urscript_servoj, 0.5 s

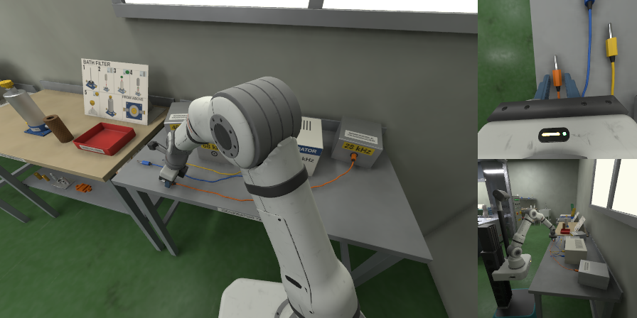R joints -46 29 102 27 31 -57, 441 471 18, 6 40 -92, 99 -14 1, 28. Torso joints 390. Base. Camera 6 159 576, 72 8 -69, 11 -99 0
servoj([-0.8047, 0.5097, 1.7887, 0.4626, 0.5444, -0.9925])
rq_move(189)
set_torso([0.390])
set_base([0.000, 0.000, 0.0000])

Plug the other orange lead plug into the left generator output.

servoj([-0.8041, 0.5124, 1.7904, 0.4664, 0.5401, -0.9976])
rq_move(254)
set_base([0.000, 0.000, -0.0001])
